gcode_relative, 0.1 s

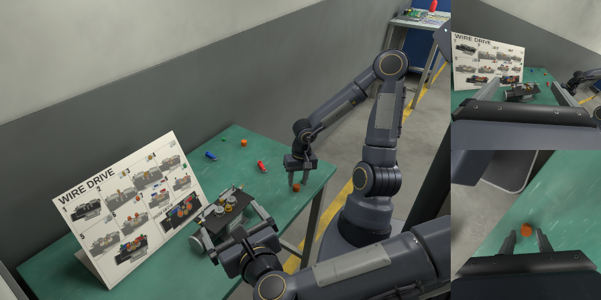R 302 -261 860, 0 0 -100, 88 48 0, 42. L 370 235 1144, 65 -73 -21, -68 -69 26, 110. Base. Camera 196 664 1664, 32 -75 -59, -93 -38 -2

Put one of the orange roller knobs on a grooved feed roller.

T1 G91 G1 X0.2 Y0.0 Z-3.8 A0.0 B0.0 C0.2 S41.8
